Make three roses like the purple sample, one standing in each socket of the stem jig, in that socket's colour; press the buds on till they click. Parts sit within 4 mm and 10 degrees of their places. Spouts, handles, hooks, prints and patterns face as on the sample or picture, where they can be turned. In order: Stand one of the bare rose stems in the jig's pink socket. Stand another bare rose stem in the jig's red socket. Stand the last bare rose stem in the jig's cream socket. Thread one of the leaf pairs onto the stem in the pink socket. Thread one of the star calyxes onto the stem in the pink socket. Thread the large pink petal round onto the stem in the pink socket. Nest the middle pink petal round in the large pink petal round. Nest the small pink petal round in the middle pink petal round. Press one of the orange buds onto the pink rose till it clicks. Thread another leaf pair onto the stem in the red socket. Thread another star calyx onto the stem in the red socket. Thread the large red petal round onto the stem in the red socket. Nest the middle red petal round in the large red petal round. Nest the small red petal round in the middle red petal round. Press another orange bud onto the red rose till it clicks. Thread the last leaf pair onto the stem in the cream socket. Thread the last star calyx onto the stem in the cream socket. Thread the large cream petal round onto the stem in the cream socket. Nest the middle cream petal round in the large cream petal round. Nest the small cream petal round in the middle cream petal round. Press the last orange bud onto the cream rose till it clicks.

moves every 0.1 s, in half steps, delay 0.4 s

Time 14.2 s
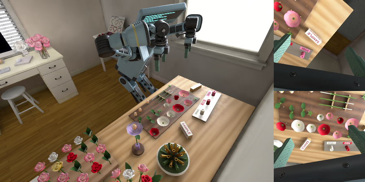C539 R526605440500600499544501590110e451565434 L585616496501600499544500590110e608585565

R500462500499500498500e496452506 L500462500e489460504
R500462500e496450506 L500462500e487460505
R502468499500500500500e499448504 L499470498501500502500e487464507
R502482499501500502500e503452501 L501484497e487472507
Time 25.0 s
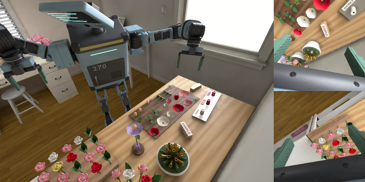C539 R367589384499600500593501537110e308542433 L568613436481592465594507467110e570586527

hold
hold
hold
L498500513496508501500
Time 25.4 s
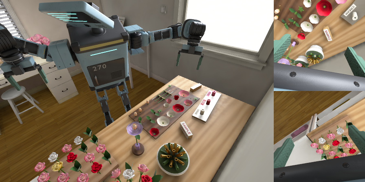C539 R367589384499600500593501537110e308542433 L568613439479593468593509465110e570586528

L492506526494518500500
L481536536491520499500
L469572539492520501460
L465592538494518500460
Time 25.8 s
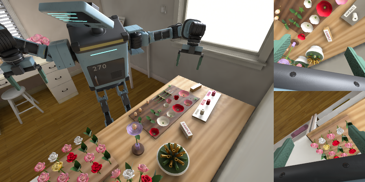C539 R367589384499600501593501537110e308542433 L567613441478592468592509461110e570586529

L465596534494516500460
L466598529494516500460
L466600529494514500460e486504526
L465600527496514501460
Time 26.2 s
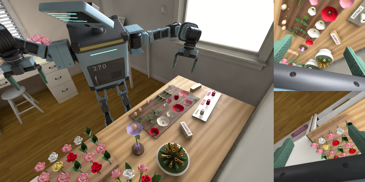C539 R367589385499600500593501537110e308542433 L562626448474591467586506449091e565586541

L467600527496514499467
L467604527496514499500
L468600524494514500500
L471596521494516500500
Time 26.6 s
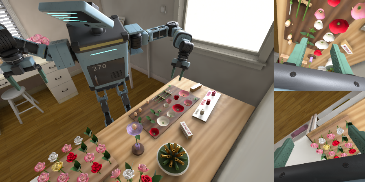C539 R367589385499600500593501537110e308541433 L554647454470589466579504439033e562586547

L476592517494516500500
L485574512496512499500
L492550507496508499500
L497524503498504501500
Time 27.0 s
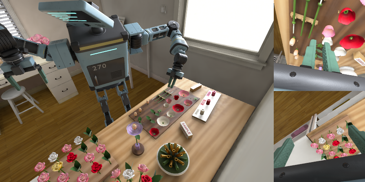C539 R367589384499600500593501537110e308542433 L547670459466588466572501430014e563586546

L500506500500502500500
hold
hold
L500500500
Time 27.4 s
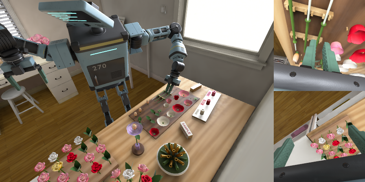C539 R367589384499600500593501537110e308542433 L545682461463586466567499425014e565588541

L500502500
L500510500
L501520502500502500500
L499528503
L498532501
L499530498
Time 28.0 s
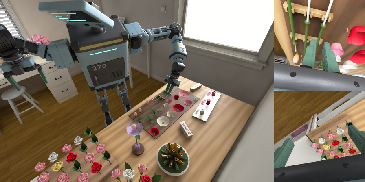C539 R367589384499600500593501537110e308542433 L545682461463587466566499425014e566589541

L500522500
L501512502
hold
hold
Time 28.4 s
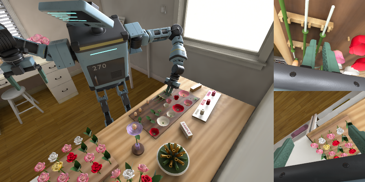C539 R367589384499600500593501537110e308542433 L545689461463587467566499425014e567591537

L499500498500500500485
hold
hold
hold
hold
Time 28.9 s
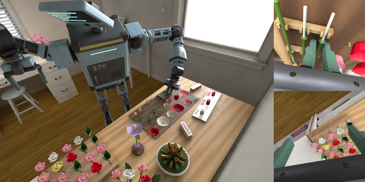C539 R367589384499600500593501537110e308542433 L545690461463587467566499425014e567591536

hold
L500480500
L503458501502500499500
L513440502511500490500
L525432499520500478500
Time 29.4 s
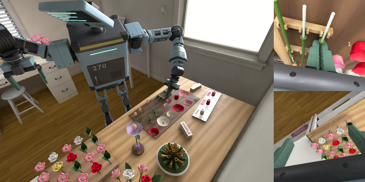C539 R367589384499600500593501537110e308542433 L545690461463587467566499425004e567591536

L545434496524500472500e498496507
L559440494526500472500e504504492
L573446489526500472500
L583450487525500470500
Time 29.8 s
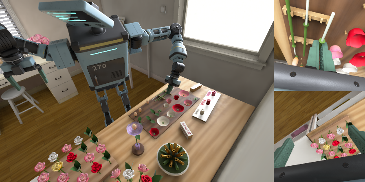C539 R367589385499600500593501537110e308542433 L548678461470592473566499425004e566588541

L591456487525500470500
L595460485526500472500
L599466486526500472500
L603468484525500470500
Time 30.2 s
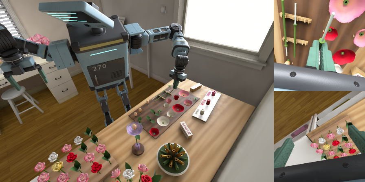C539 R367589384499600500593501537110e308542433 L563666459491599491566499425004e567589537

L605470484525500470500
L605474484526500472500
L605478484526502472500e510502426
L602478483525502470500
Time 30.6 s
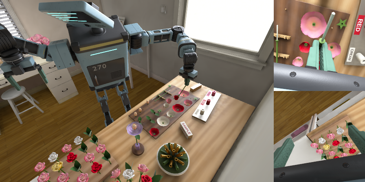C539 R367589384499600500593501537110e308542433 L585658456513599511566499425004e571591525

L600480483525500470500
L596486485527500469500
L592488484525502470500
L586488486525502470500
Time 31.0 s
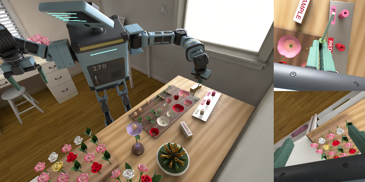C539 R367589384499600500593501537110e308542433 L610651452535588531567500425004e573591511

L574490488525502470500
L564494490526502472500
L549498493526502472500
L535502496524502472500
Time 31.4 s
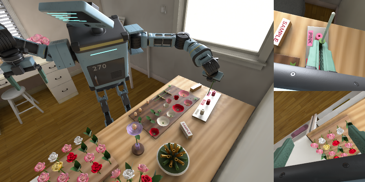C539 R367589384499600500593501537110e308542433 L627648450550574545567499426004e572594495

L518502498515502482500
hold
L501502502
hold
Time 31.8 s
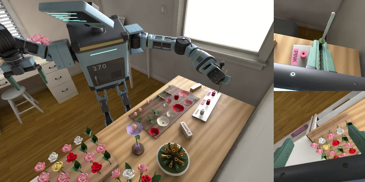C539 R367589384499600500593501537110e308542433 L638647448565550557567499426004e568597482

hold
hold
hold
L501502502
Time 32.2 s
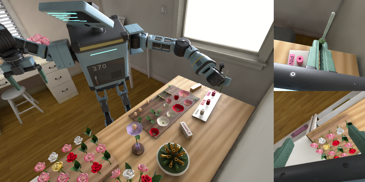C539 R367589384499600500593501537110e308542433 L638647448565549558566499425004e568598481

hold
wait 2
L496502512502500499500
L493502528
L488504545
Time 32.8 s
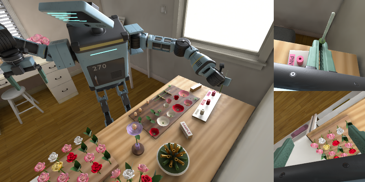C539 R367589384499600500593501537110e308542433 L639647448565549558566499425004e568598481

L486506550e514486552
L490510538
L495512521
L496508508
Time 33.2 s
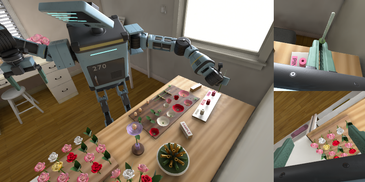C539 R367589384499600501593501537110e308542433 L637648454566548558566499425004e570598488

L498502501
L500500500
hold
hold
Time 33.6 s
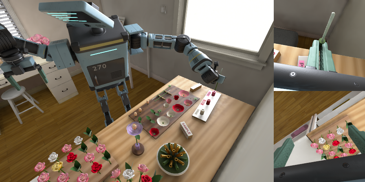C539 R367589384499600501593501537110e308542433 L635650459566549558566499425004e571596494

hold
hold
L499498498
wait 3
L500502500
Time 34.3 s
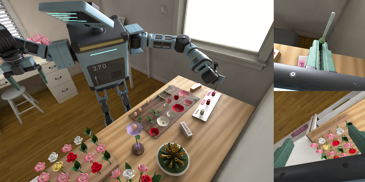C539 R367589384499600500593501537110e308542433 L635650459565549558566500425004e571596493

L500506500
L501510502
L500512500
L500512500
L500510500
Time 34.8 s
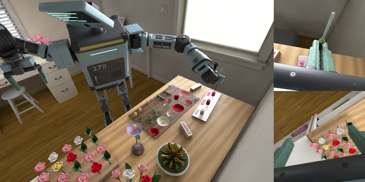C539 R367589384499600500593501537110e308542433 L635650459565549558566499425004e571597493

L500510500
L500512500
L501512502
L501510502
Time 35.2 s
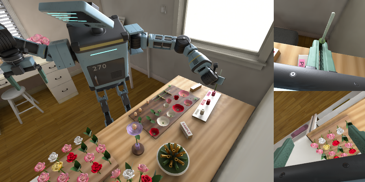C539 R367589384499600500593501537110e308542433 L635653459566549558566500425004e571598493

L501510502
L500512500
L500512500
L500510500
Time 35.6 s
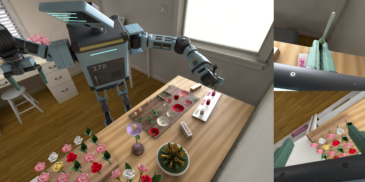C539 R367589384499600500593501537110e308542433 L635655459565549558566500425004e571599492

L500510500
L500510500
L500512500
L500512500
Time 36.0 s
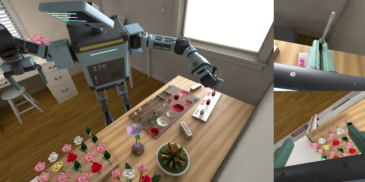C539 R367589384499600500593501537110e308542433 L635658459566549558566500425004e570600491

L500512500
L500510500
L500510500
L500510500
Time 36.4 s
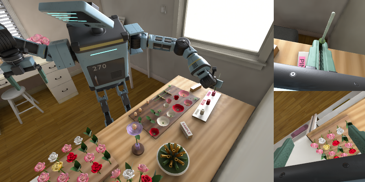C539 R367589384499600500593501537110e308542433 L635660459566549558566499425004e570601491

L500510500
L500512500
L500514500
L502502499
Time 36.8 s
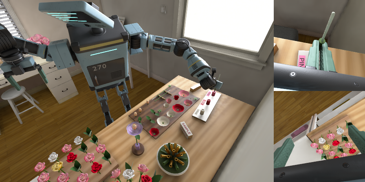C539 R367589384499600500593501537110e308542433 L635662459566548558566499425004e570602490

L503502501
hold
hold
hold
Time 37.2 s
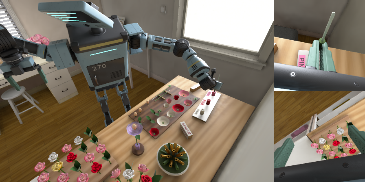C539 R366590384499600501593501537110e308542432 L635662459566548558566499425004e569602489

hold
L500502500500500500518
hold
hold
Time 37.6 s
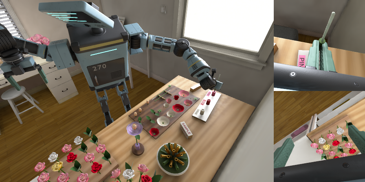C539 R367589384499600500593501537110e308542433 L635662459566548558566499425004e570602490

hold
hold
hold
hold
L488490490
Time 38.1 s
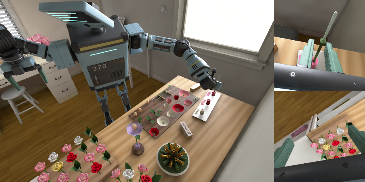C539 R367589384499600500593501537110e308542433 L635663459566548558566499425022e570602490

L473480478499500503500
L465478472494500508500
L459484474488500515500
L449492482480500522500
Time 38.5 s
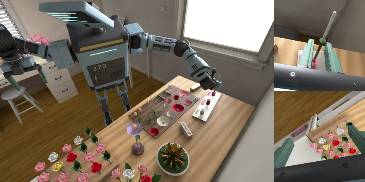C539 R367589384499600500593501537110e308542433 L635662459566548558566499425022e570602490

L438500493476500528500
L428504500474500528500
L420508503476498528492
L415514507477498530500
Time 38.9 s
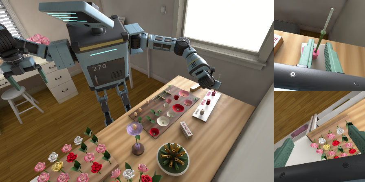C539 R367589384499600501593501537110e308542433 L625658453560560553566500425022e571599493

L410518511475500530500
L408520516475500530500
L405520519475500530500
L403522520475500530500
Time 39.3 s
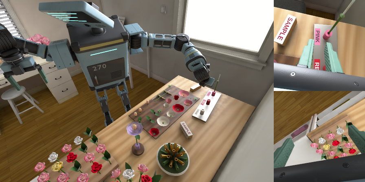C539 R367589385499600500593501537110e308542433 L610659453548578541566499425016e572596505

L403522520475498530500
L403524520475498530500
L406524521475500530500
L407524520473500531500
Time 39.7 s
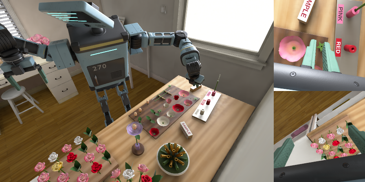C539 R367589384499600501593501537110e308542433 L591663456530592525566499425014e572594519

L410524522473500531500
L414526520475500530500
Re500500500 L419526518475498530500e481488547
L425524516475498530500e481492547
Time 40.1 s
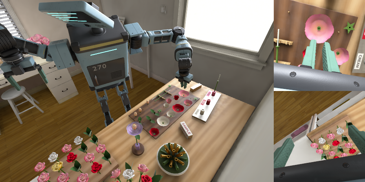C539 R367589384499600501593501537110e308542433 L570668461509599506566499425014e569590532

L435522515474500528500
L445524513474502528500
L458522507476500528500
L475524502482500521500
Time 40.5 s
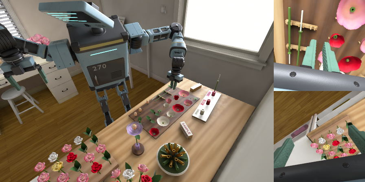C539 R367589384499600501593501537110e308542433 L550674465484598485567499425014e565587542

L489524500488500515500
L497516499
hold
L500500500500500500500
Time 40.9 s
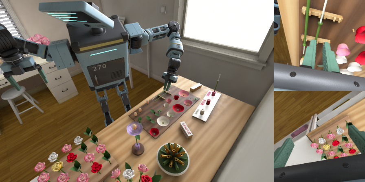C539 R367589384499600500593501537110e308542433 L540679467466589469566499425014e563586546

hold
L501502502
L501510502
L498520501
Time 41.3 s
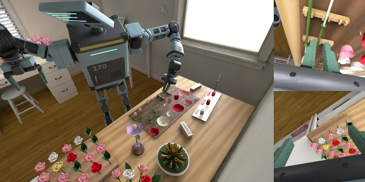C539 R367589384499600500593501537110e308542433 L540681467463587467566499425014e563587545

L497528499
L500532500
L502528499
L500522500
L500512500
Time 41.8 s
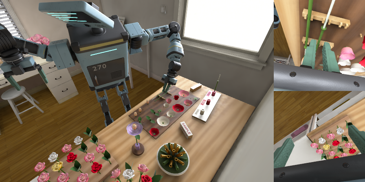C539 R367589384499600500593501537110e308542433 L540684467463587467566499425014e564588543

hold
L500500500
L500500500498500501486
hold
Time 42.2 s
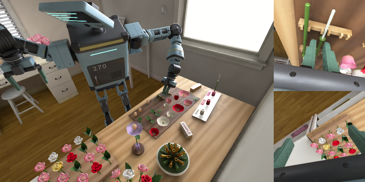C539 R367589384499600500593501537110e308542433 L540690467463587467566499425014e566590540

hold
hold
hold
hold
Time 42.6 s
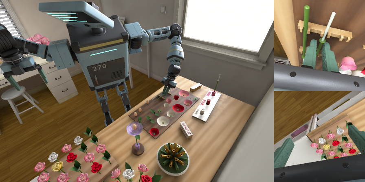C539 R367589384499600500593501537110e308542433 L540690467463586466566499425005e566590541

hold
hold
L498500501
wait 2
L498480501
L500458500503502497500
L511444496510502488500
L523438492520500478500
L539442484524500472500
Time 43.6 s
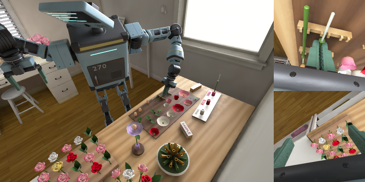C539 R367589384499600501593501537110e308542433 L540687467463587466566499425004e565589542

L553446477526500472500
L565452468526500472500
L572456464525498470500
L577460460525500470500
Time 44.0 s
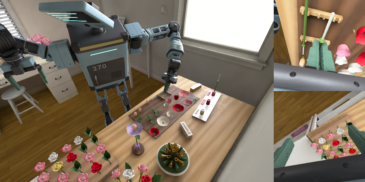C539 R367589385499600500593501537110e308542433 L545676465476594477566499425004e564586544

L580464456526500472500
L584468455526500472500
L588468454526500472500e517510411
L588472454526500472500e512508409
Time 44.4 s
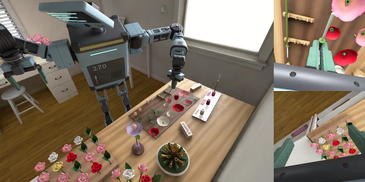C539 R367589384499600500593501537110e308542433 L560666457498600496566499425004e569590533

L589472451525500470500
L587478452525502470500
L589478451525502470500
L586480454525500470500
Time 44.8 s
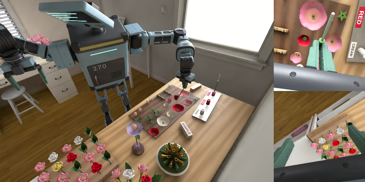C539 R367589384499600500593501537110e308542433 L579658447518597515567499425004e572592515

L582480456527500469500
L577482460528502471500
L571486462526502472500e475500413
L564486466523502470500
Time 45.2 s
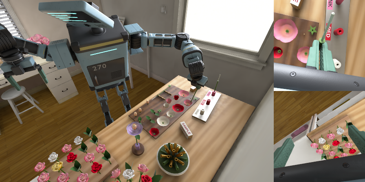C539 R367589384499600500593501537110e308542433 L598653437538586533567499426004e571595495

L556488472525502470500
L542490481526502472500
L528494488523502475500
L515496495514502485500
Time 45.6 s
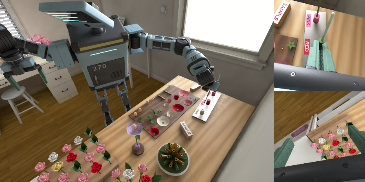C539 R367589384499600501593501537110e308542433 L613649429554568549567500426004e566595475

hold
L501502502502500499500
hold
hold
